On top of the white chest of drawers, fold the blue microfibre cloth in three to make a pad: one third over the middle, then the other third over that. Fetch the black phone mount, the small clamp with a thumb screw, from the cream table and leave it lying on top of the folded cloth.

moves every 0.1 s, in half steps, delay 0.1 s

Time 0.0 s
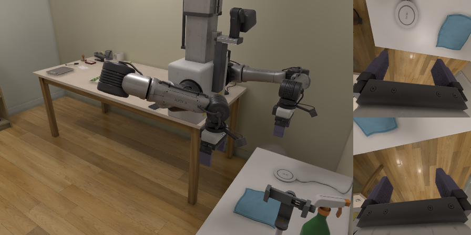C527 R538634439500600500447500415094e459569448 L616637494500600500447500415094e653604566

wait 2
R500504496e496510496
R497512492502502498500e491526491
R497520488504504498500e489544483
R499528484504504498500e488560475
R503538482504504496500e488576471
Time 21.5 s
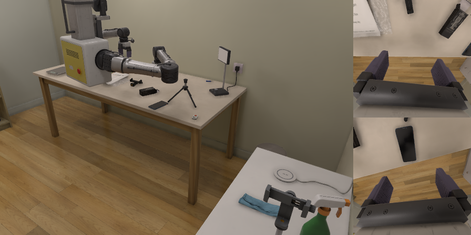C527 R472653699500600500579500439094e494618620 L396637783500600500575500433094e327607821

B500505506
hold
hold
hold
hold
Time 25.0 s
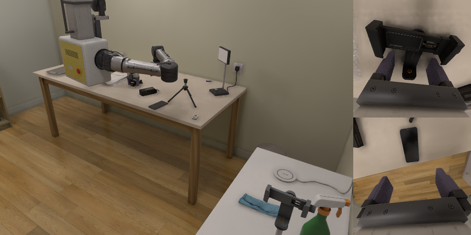C527 R470653702500600500580500440094e493618624 L408708804500600500594500466067e329642816

hold
L500500500
hold
hold
hold
L500500500500500500473
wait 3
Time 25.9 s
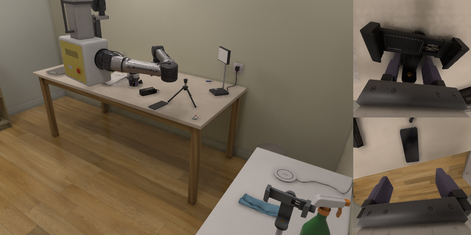C527 R470653702500600500580500440094e493617624 L408709805500600500594500466048e329642816

hold
hold
hold
hold
L500488500
L500470500
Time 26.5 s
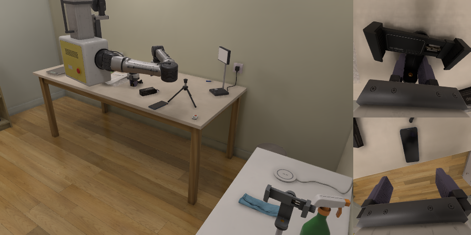C527 R470653702500600500580500440094e493617624 L408709805500600500594500466030e329642816

L502446500
L500428496
L501416486
L502414470e507460510
L504416454e511458509
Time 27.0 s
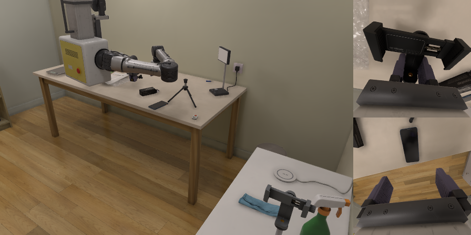C527 R470653702500600500580500440094e493617624 L408695803500600500594500466030e328637818

L507418441
L507420433500498500500
L506422427
L506424425500496500500
L508426425500494500500
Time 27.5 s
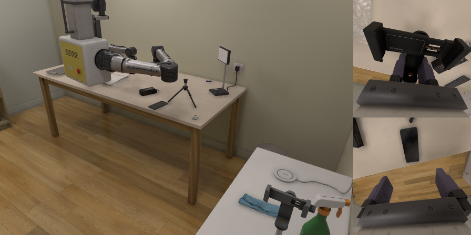C527 R470653702500600500580500440094e493618624 L409674788500600500594500467030e333628819

L508428423498492500500
L508430421498490500500
L506430423500488500500e551458488
L506434425500486502500
L505444435500488502500
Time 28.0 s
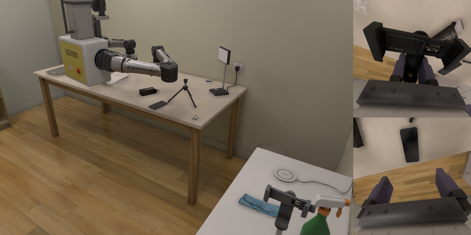C527 R470653702500600500580500440094e493618624 L411656769501600500597500474030e345619817

L504458450498490500500
L502476470
L501490488
L502498498500500500500
hold
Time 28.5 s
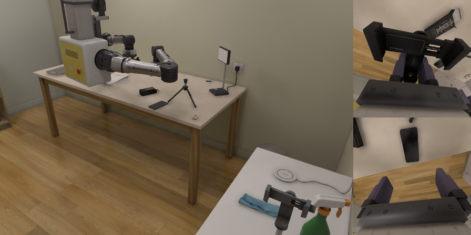C527 R470653702500600500580500440094e493618625 L412646758500600500598500481030e354613814

hold
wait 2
B500498498
B500496493
B501493487
B502491482
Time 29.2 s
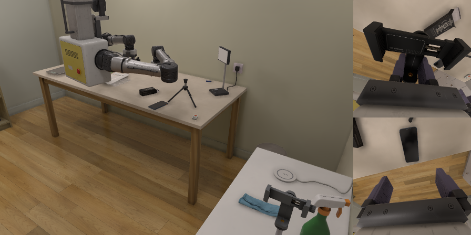C527 R471653701500600500579500439094e494618623 L413646757500600500598500480030e355613813

B502488478
B503484472
B504481467
B505477462
B506474458
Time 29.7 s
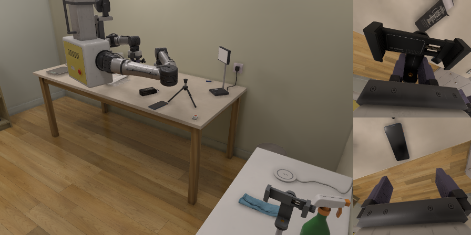C527 R478653687500600500574500433094e494618608 L425646748500600500596500472030e372613809

B508471453
B510467449
B513464445
B516460441
B519457437
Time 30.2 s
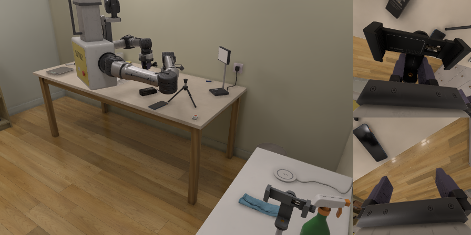C527 R491653658500600500561500421094e494618577 L450646727500600500590500456030e408613796

B523454433
B527451430
B531449428
B536447425
B541447423
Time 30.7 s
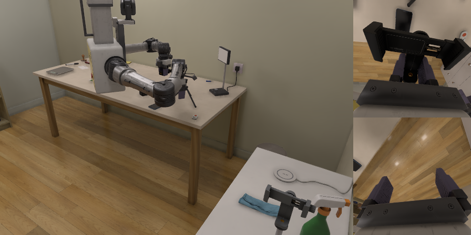C527 R508653616500600500541500409094e491618537 L484646693500600500577500436030e460613770

B546447420
B551447419
B556448417
B560451417
B564454415
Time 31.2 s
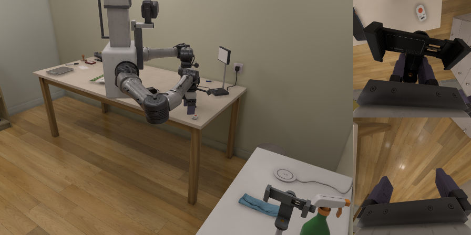C527 R523653566500600500514500401094e485618495 L522646647500600500556500417030e520613728

B567457415
B570461415
B572465415
B573470415
B573475417
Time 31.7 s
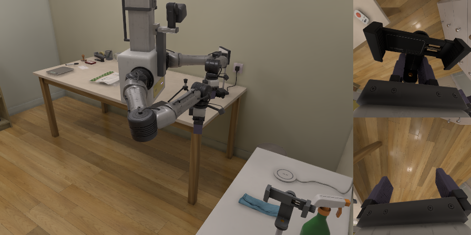C527 R533653518500600500483500401094e474618462 L555646596500600500528500404030e578613673

B572481418
B571485419
B569490421
B566494423
B562498425
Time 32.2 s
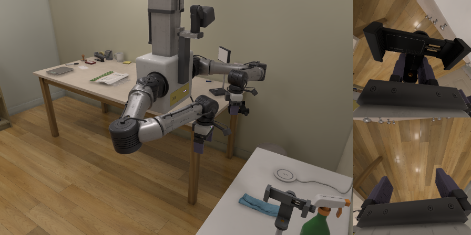C527 R534652478500600500453500412094e460618443 L580646545500600500497500400030e629613606

B558501428
L498500502 B554504431
B549506435
B545508438
B540509442
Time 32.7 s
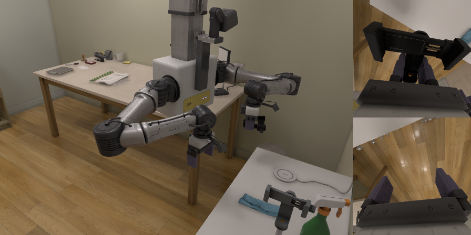C527 R530653459500600500434500424094e451618441 L590646513500600500474500403030e649613568

B535510446
B531510450
B527509454
B524509459
B520509464
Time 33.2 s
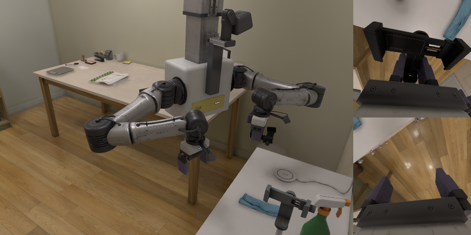C527 R523653449500600500421500438094e442618447 L592646491500600500456500410030e660613533

B517508468
B513507473
B510506478
B507504484
B505502489
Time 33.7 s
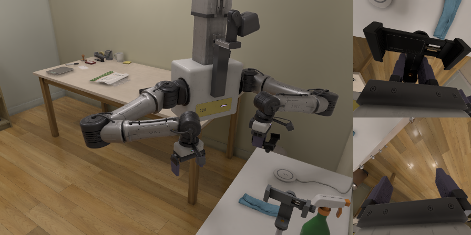C527 R517653446500600500415500447094e437618453 L591646481500600500447500415030e664613515

hold
hold
hold
L499514486
L496530468500498500500
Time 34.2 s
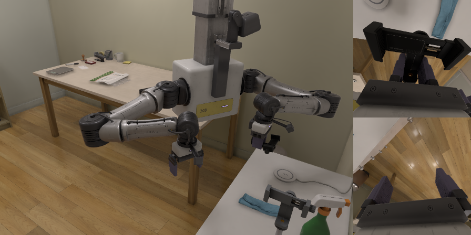C527 R516653446500600500414500449094e436618454 L590646479500600500445500416030e664613512

L492548448500496500500
L491560437500494500500
L490568427500494500500
L490572423498494500500
L490574425498494498500
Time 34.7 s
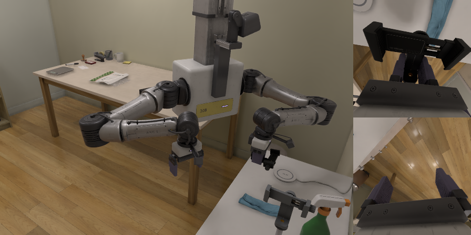C527 R516653446500600500414500449094e436618454 L588661464500600501449501414030e656622506

L490576429498494498500
L491578438498496500500
L494580452498496500500
L498580472e477536494
L499576488e486534499
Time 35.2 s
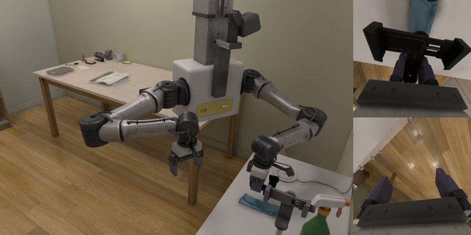C527 R516653446500600500414500449094e436618454 L586678449500600500452500412030e648631502

L500560496e492528503
L500544500
L500530500
L500526500
L500514500
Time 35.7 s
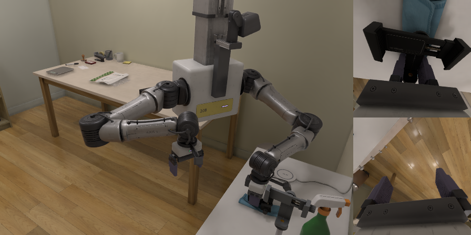C527 R516653446500600500414500449094e436618454 L586693448500600500452500412030e646638503

hold
hold
hold
L500502500500500500511
hold
L500504500
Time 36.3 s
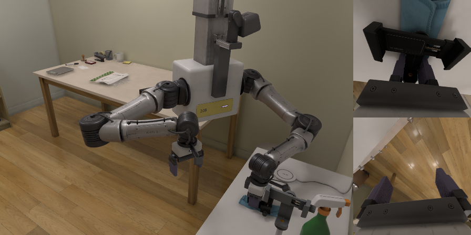C527 R516653446500600500414500449094e436618454 L586695448500600500452500412030e646639503

hold
hold
L500496500
L500478500
L500456500
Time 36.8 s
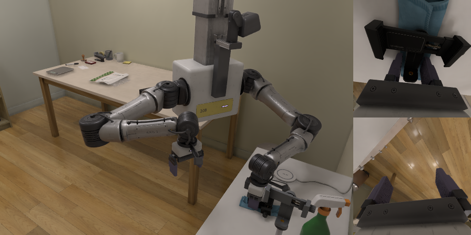C527 R516653446500600500414500449094e436618454 L586695448500600500452500412041e646639503

L498436500
L494426502500500500540
L483418509500500500540e501456490
L469416516500500500540e495450486
L458416521502500500540
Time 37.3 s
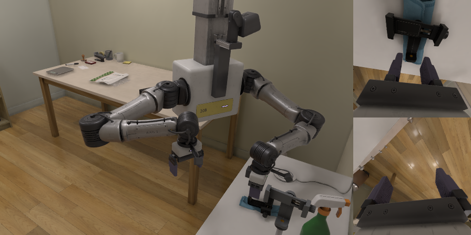C527 R516653446500600500414500449094e436618454 L584679449500600500452500412041e647631501

L452424526502500500540
L458438523500500500540
L471458516500500500532
L487478507
L496492502
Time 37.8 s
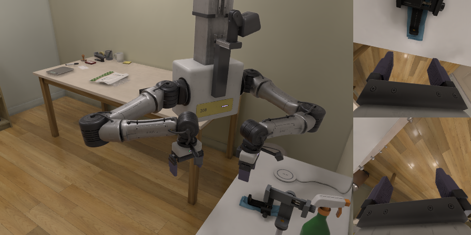C527 R516653446500600500414500449094e436618454 L574662454500600500452500412080e643622498

hold
hold
hold
hold
hold
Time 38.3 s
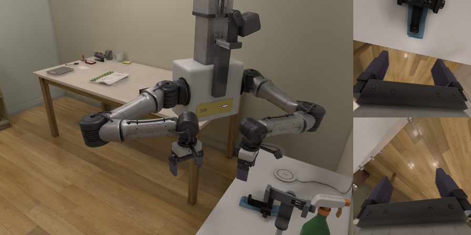C527 R516653446500600500414500449094e436618454 L574661454500600500452500412094e643621498

hold
hold
hold
hold
hold
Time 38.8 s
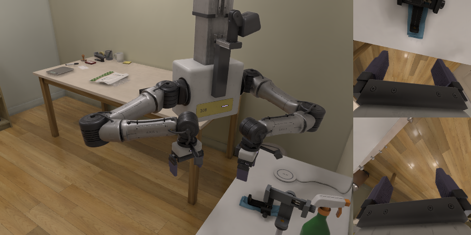C527 R516653446500600500414500449094e436618454 L574661454500600500452500412094e643622498

done
